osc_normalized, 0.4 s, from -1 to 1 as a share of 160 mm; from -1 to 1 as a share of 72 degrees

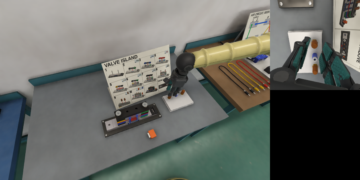R 554 -506 937, 1 0 -100, 57 -82 0, 34. Base. Camera 527 -21 1544, 30 -49 -82, -85 -53 2

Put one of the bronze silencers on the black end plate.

[0.003, -0.010, -0.001, 0.000, 0.000, 0.000, 0.40, 0.000, 0.000, 0.000]
